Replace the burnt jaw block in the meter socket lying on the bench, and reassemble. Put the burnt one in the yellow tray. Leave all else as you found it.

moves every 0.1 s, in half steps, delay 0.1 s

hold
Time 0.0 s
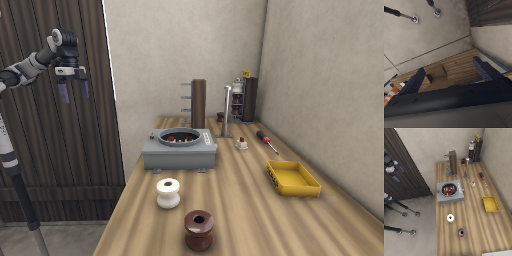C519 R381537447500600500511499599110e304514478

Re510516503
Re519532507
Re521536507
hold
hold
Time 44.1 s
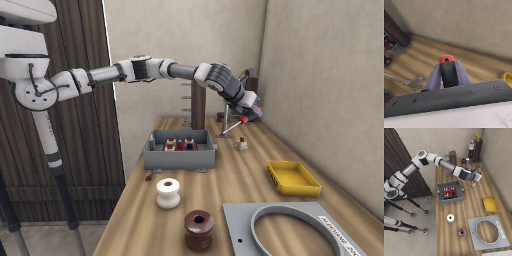C519 R560544424569558543556495417032e449505453

R505492504503526490500
R505490504503526489500
R503488503504524487500
R503488503504522487500
R503490503506522487500
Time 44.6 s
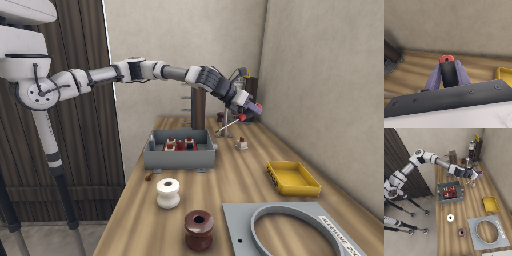C519 R561541425583549527534493406032e441507462

R503490503507522485500
R503490503507522483500
R501492504507522483500
R499498504509520484500e472520523
R497506503509518484500
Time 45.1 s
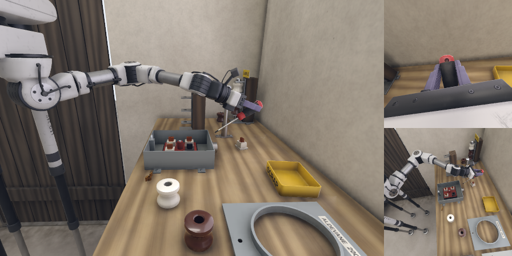C519 R562539426593535512514496401032e434511469

R489522501506514487500
R485532502505508491500
R490524499502504494500
R496508499
hold
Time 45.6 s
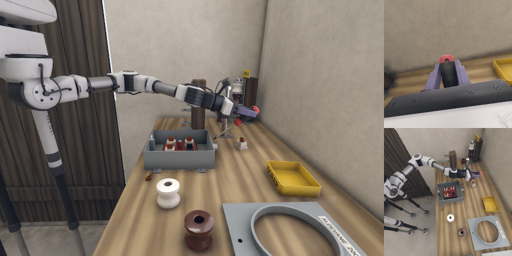C519 R560544426596526504505500400032e428521474

hold
hold
hold
R477494499501500504507e488478507
R457486497500500506500e473462515
R450476500499500510500e471448512
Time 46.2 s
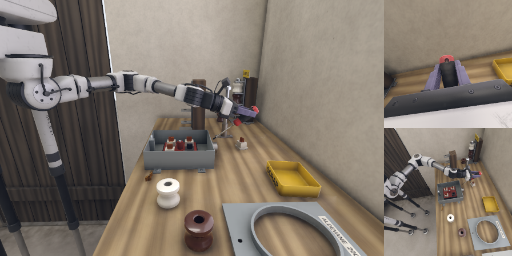C519 R558543426596527504505500400032e427519474

R452470498500500515500e473432507
R454466499499500518500e473416500
R455466497499500523500
R452470498498500527500e471416491
R450472500499500531500e472442496
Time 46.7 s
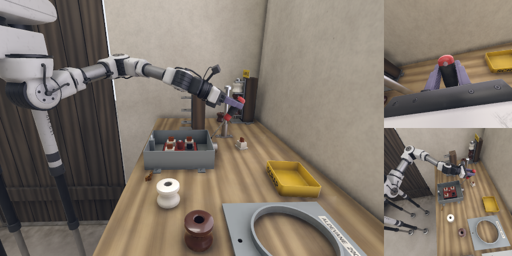C519 R545536425592540504505500400032e419501476

R451476498498500533500e478462498
R451482498498500535500e485472495
R453488496497500537500e495486496
R456490495497500539500e505498497
R461494497497500539500e518508495
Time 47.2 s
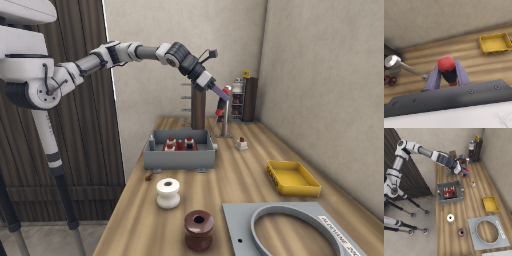C519 R532530425576565504505500400032e414491475

R468496497499500537500e527514493
R473498498499500537500
R479500500497500537500
R482500499497500537500
R484500499499500537500
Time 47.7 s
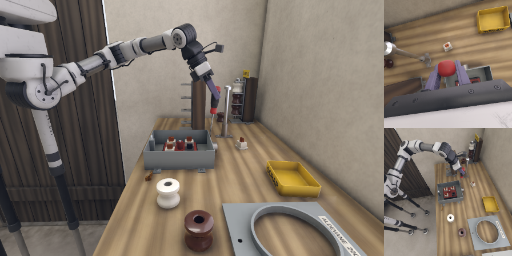C519 R524529424552585503505500400032e420491472

R485500500499500537500
R487500500499498537500
R490500499499498537500
R492498500498500535500
R492498500500500529500
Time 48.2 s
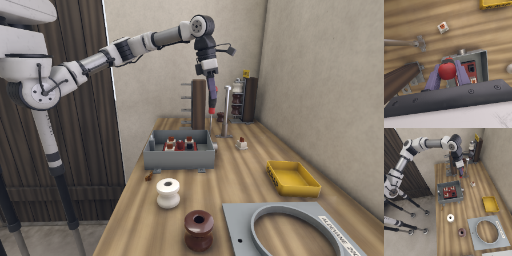C519 R520529424517599501505500400032e431488464

R494494500499500523500
R500472500500500515500
R502450499500506506500
R490446491500530500500
R475456486499558498500
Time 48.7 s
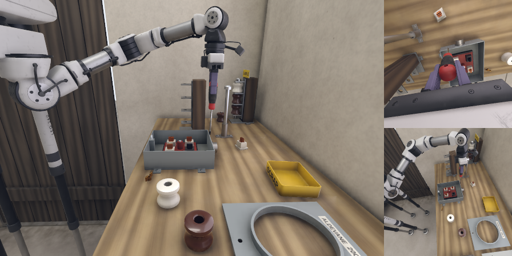C519 R519524424499600500503500400032e438486457

R461476482500580500507
R456492479500592500500
R453500475499598502500e477506522
R453502475498600501500e479508521
R453500475498600501500e483516522
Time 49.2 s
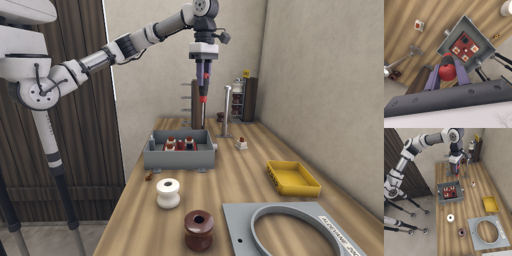C519 R509518419500600501435500424031e433485461

R453500475499598502500e487524521
R452500477500598500500
R452500477500598500500e481504515
R454500478499596502500e481500513
R460500480499586502500e490510512
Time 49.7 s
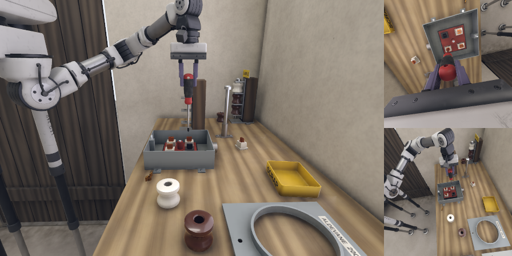C519 R497518413501600500400500506031e429489466

R477502487499552502500
hold
hold
hold
R500504500498538499490e489488501
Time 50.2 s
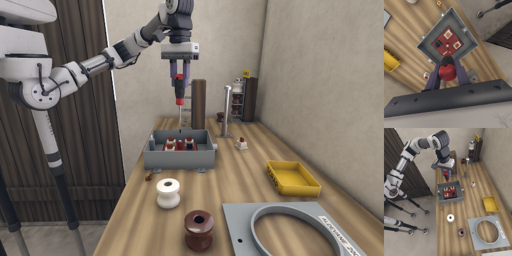C519 R491518410500600501411499545031e429490467

R500508500498578499500e491494503
R498508499500594500500e493496502
R499508498500596500500e501508502
R499510498500596500500e497502503
R501510498498598499500e501506502
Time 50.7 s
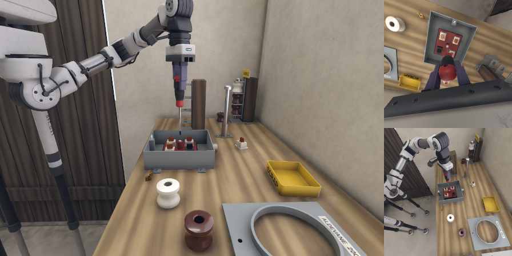C519 R491520410500600500455500589031e427490467

R500508500498598499500e499504502
R498510499500596500500e499504502
R498510499500592500500e505516504
R501508498500584500500e511526503
R501504498500552500500
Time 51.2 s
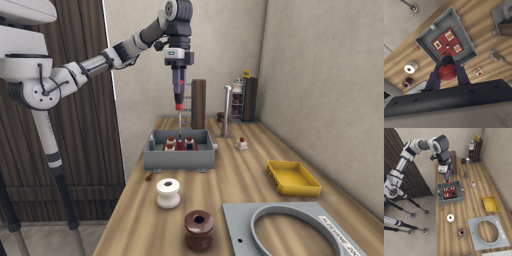C519 R491523409500600500541500591031e428492468

hold
hold
R499500502500500500500
hold
hold
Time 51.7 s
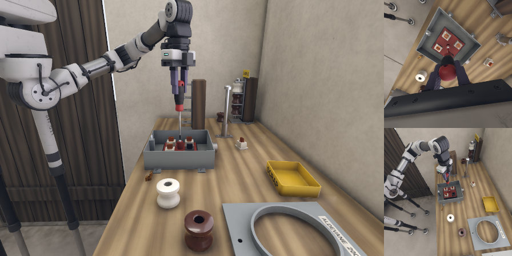C519 R491523409500600500561500579031e429494468

R500502500
R500508500
R500512500
R500512500500494500500
R500508500500456500500
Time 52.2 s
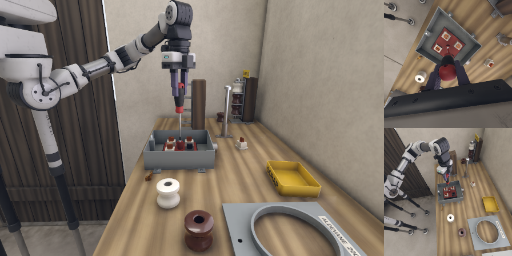C519 R491525409500600500561500579031e429495469

R500506500500416500500
R500506500500396500500
R500506500502392501500
R502506501502390501500e479458494
R502504501500390500500
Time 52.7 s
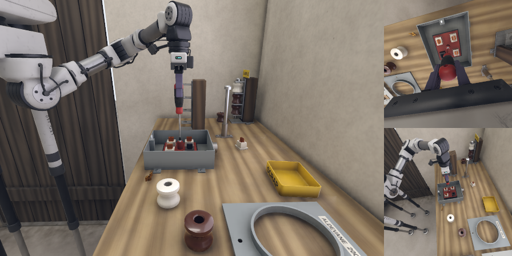C519 R491525409500600500485500599031e425489468

R502504501500390500500e491480495
R502504499502392501500e497490497
R502504499502392501500e502502501
R500504500500392500500
R500504500500392500500e498500501
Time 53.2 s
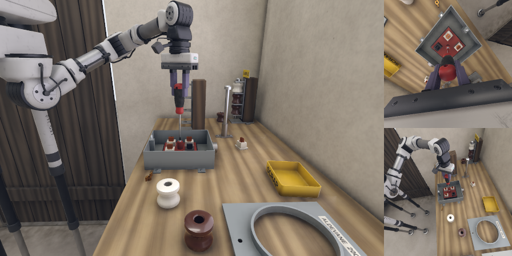C519 R491525409500600500408500540031e423484467

R502504501500392500500e501506502
R502504501500392500500e503510503
R502504501500392500500e499502502
R502504501500392500500e499504502
R502504501500390500500e498498501
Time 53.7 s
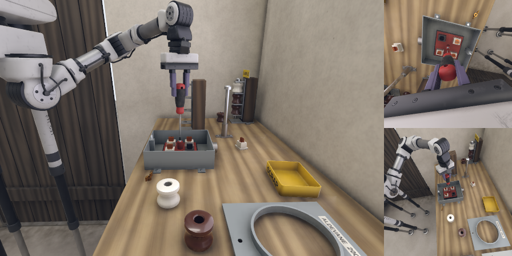C519 R491525409500600500417500445031e423484467

R502504501502390501500e499502502
R500504500502392499500e496498501
R500504500501392498500e498502501
R501504502500392500500e501508504
R501504502500392500500e499502502
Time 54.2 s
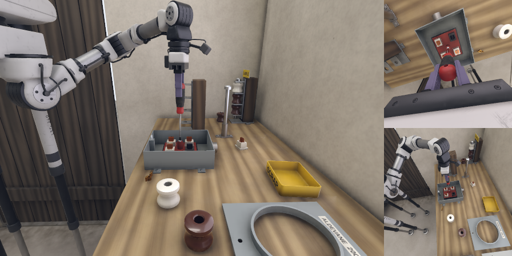C519 R491525409500600500502500400031e423483467

R502506501502392501500e499502502
R500506500502392501500e498498501
R500506500502392501500e498500501
R499506502500392500500e496500501
R499506502500392500500e501510504
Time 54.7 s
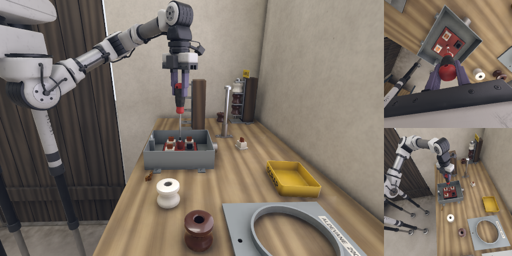C519 R491525409500600500585500447031e423483467

R500506500502390501500e499500502
R500506500502392501500
R500506500502392501500e493486496
R500506500502398501500e496494499
R502506501502436501500
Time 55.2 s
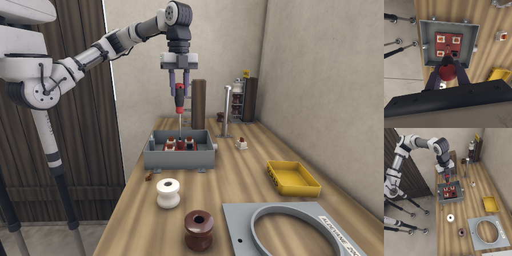C519 R491525409500600500590500543031e422481467

R502506501500476500500
hold
hold
R500496500
R500488500500508500500
R500486500500546500500
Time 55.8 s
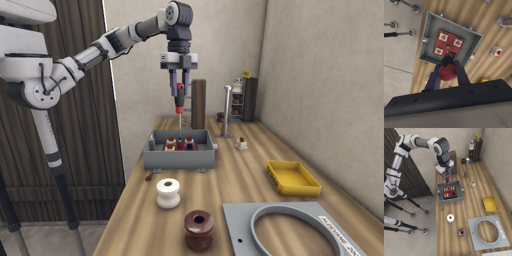C519 R491525409500600499580500559031e421480466

R500492500500586500500
R502500501500604500500
R502500501500606500500e522546509
R500500500501606498500
R500500500498608499500
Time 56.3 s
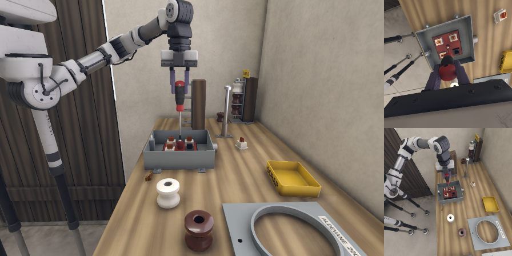C519 R491523409500600500600500491031e425487468

R500500500500608500500e504508501
R500500500500608500500e500498500
R500498500500608500500e496494501
R501500498498606499500e500500500
R500500500498606499500e498496499
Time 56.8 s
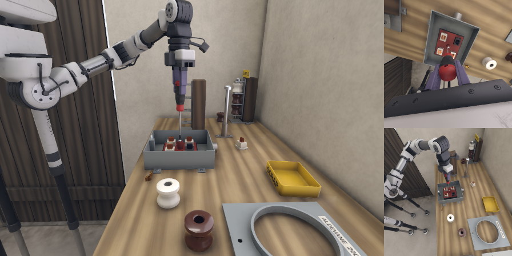C519 R491523409500600500546500411031e427491468

R500500500500608500500e500500500
R500500500500608500500e498496499
R501500498498608499500
R500498500498608499500e500500500
R500500500500608500500e500500500
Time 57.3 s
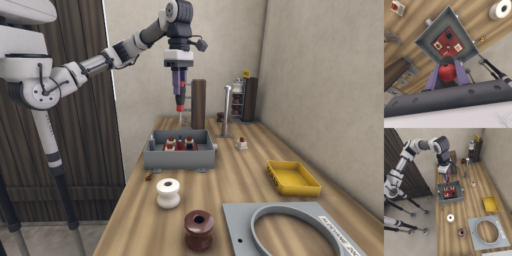C519 R491523409500600500450500413031e428492468

R500500500500608500500e496492499
R500500500500608500500e500502500
R500498500500608500500e496496501
R498500499498608499500e500500500
R498500499498608499500e496494501
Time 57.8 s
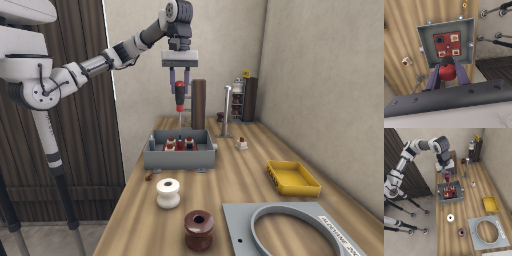C519 R491523409500600500401500486031e427491468

R500500500500608500500
R500500500500606500500e502504501
R500500500500600500500e498496499
R499498502500564500500
hold
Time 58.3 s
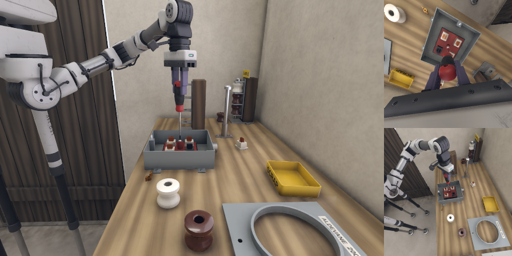C519 R491524409500600500434500575031e427491468

hold
R501500498500500500500
hold
R501502498
R501506498
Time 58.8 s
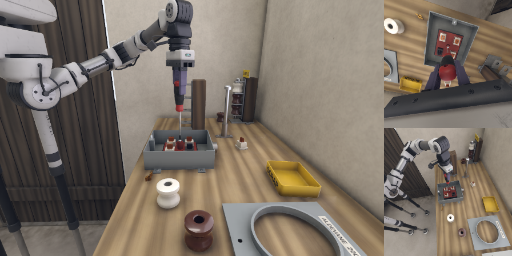C519 R491523409500600500449500586031e427492468

R498510499
R498512499500494500500
R500508500500456500500
R500504500500416500500
R500504500500396500500
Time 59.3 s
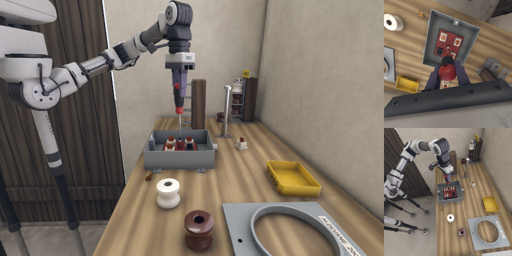C519 R491525409500600500439500579031e427491468

R500504500500392500500
R502504499500390500500e487472494
R502504499500390500500e493484496
R502504499500390500500e498498499
R502504501500390500500e498500501
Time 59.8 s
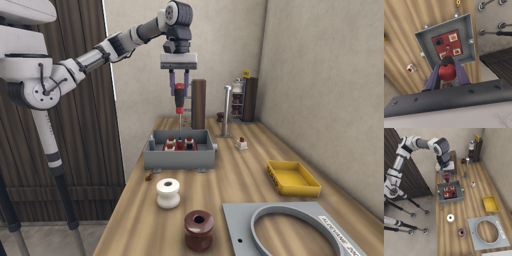C519 R491525409500600500400500493031e423483467

R502504501500392500500e503508503
R502504501500392500500e498500501
R500504500500390500500e499504502
R500504500500390500500e495498503
R500504500500392500500e499504504
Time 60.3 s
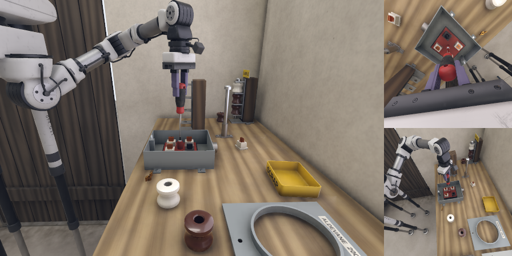C519 R491525409500600500453500412031e423483467

R502504501500392500500e499504504
R502504501500390500500e501508502
R500504500500390500500e498502501
R500504500500390500500e497504503
R500504500500390500500e495498503
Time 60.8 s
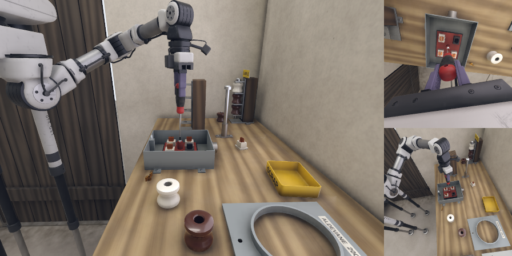C519 R491525409500600500549500413031e423483467

R500504500500392500500e499502504
R500504500500392500500e495498503
R500504500500390500500e498502501
R500506500500390500500
R500506500500392500500e485472493
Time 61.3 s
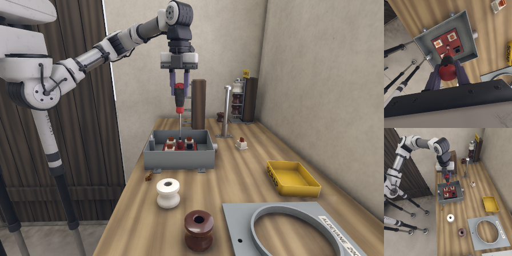C519 R491525409500600500600500494031e423483467

R500506500500398500500e494492500
R500506500500436500500e503510503
R502506501500476500500
hold
hold
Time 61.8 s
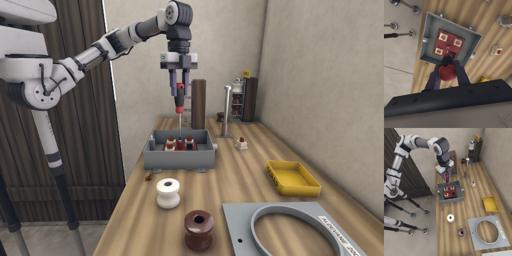C519 R491525409500600500581500559031e422481466

R501496498
R500488500500506500500
R500486500500544500500
R500492500500586500500
R502500499500604500500
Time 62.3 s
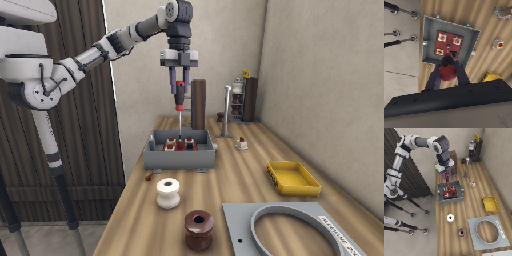C519 R491523409500600500592500540031e422481466

R502502501498606499500e522546511
R500500500498608499500
R500500500501608498500e511524503
R500500500501606498500e504506499
R500498500500606500500e500498500
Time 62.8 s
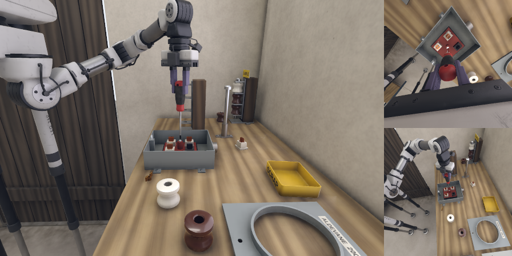C519 R491523409500600500583500444031e427491468

R501500498500608500500e502500499
R501500498500608500500e498496499
R500500500498608499500e500500500
R500498500498608499500e498496499
R500500500500608500500e500500500
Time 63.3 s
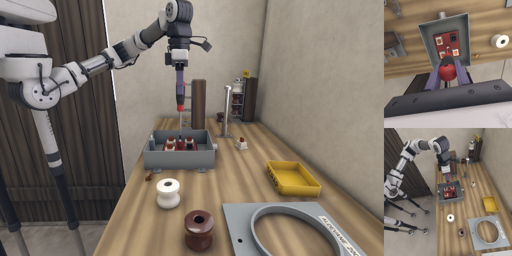C519 R491523409500600500498500400031e427491468

R500500500500608500500e504506499
R500500500500608500500e500502500
R500500500500608500500e500502500
R498498499500608500500e498496499
R499500498498608499500e500500500
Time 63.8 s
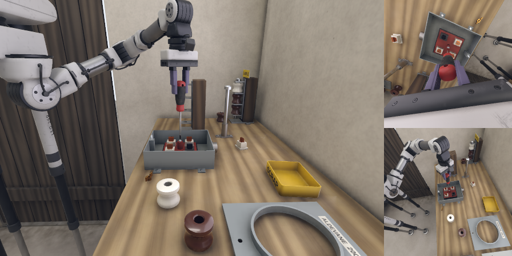C519 R491523409500600500414500448031e427491468

R500500500498606499500e498496501
R500500500500606500500e500500500
R499500502500608500500e498496499
R500500500500608500500
R500498500500608500500e500500500
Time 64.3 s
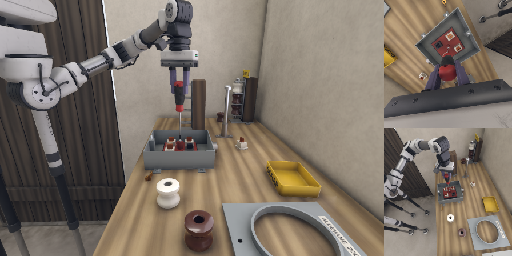C519 R491523409500600500410500544031e427491468

R500500500500602500500e500500500
R498498499500564500500
hold
R500500500
R500500500500500500500
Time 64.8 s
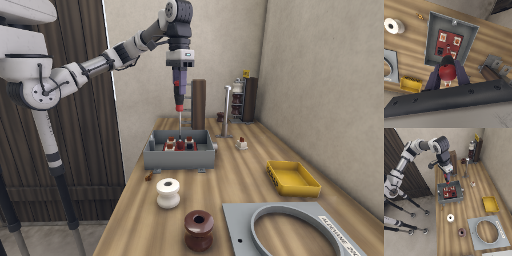C519 R491523409500600500449500586031e428492468

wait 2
R499502502
R499504502
R499510502
R500512500500494500500
R500508500500456500500
R500504500500416500500
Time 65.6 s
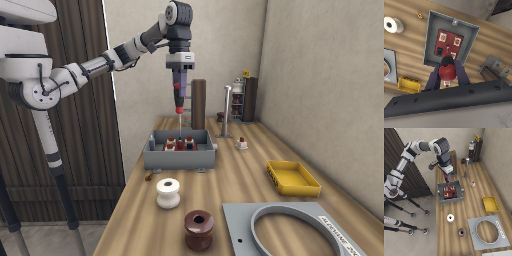C519 R491525409500600500445500583031e428493469

R500504500500396500500
R500504500500392500500
R502504501502390501500
R502504499502390501500e493482494
R502504501500390500500e496494499
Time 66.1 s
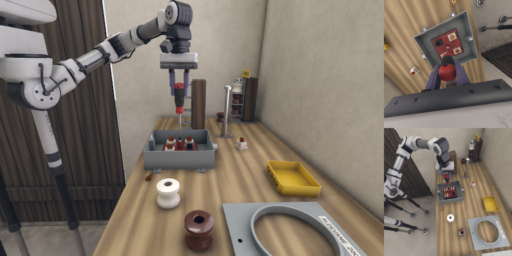C519 R491525409500600500400500503031e423484467

R502504501500392500500e499502502
R502504501500392500500e498498501
R502504501500392500500e500500500
R502504501500390500500e501508504
R500504500500390500500e499504502
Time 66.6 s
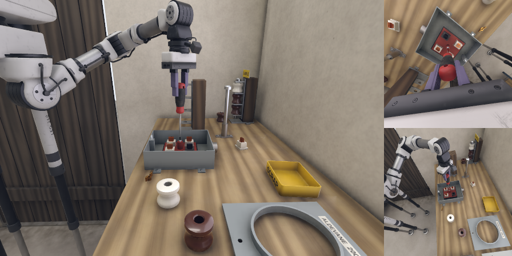C519 R491525409500600500444500417031e423483467

R500504500500392500500e498502501
R499504502500392500500e496498501
R501506502500390500500e499502502
R502506501502390501500e499500502
R500506500502392501500e503508503
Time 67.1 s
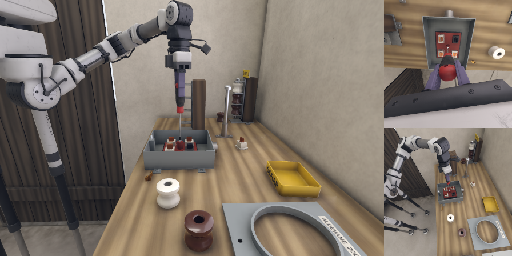C519 R491525409500600499540499408031e423483467

R500506500502392501500e498498501
R499506502500390500500e499504502
R499506502500390500500e496498501
R500506500502392501500e500502500
R500506500502392501500e497492497
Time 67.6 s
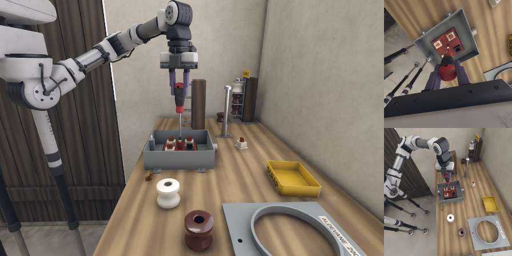C519 R491525409500600499599500485031e422483467

R500506500502392501500
R499506502500398500500
R500506500502434501500
R502506501
hold
